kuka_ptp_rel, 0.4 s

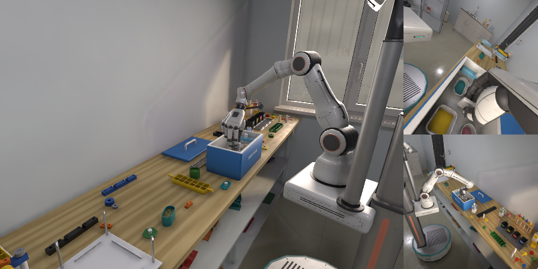R joints 11 29 95 7 91 -155, 567 19 128, -1 -1 -100, -23 97 0, 19, tips 21 46 176, 34 87 178, 9 87 177, -14 58 89, -31 57 81. Torso joints 568. Base. Camera -205 1085 666, 65 -67 -35, -71 -70 2

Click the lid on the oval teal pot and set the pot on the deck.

PTP_REL {A1 -1.38, A2 -9.06, A3 3.80, A4 1.82, A5 1.04, A6 7.93}
SET_ring({ring_x 0.2, ring_y -0.7, ring_z 2.7})
SET_little({little_x -0.1, little_y -0.3, little_z 2.2})
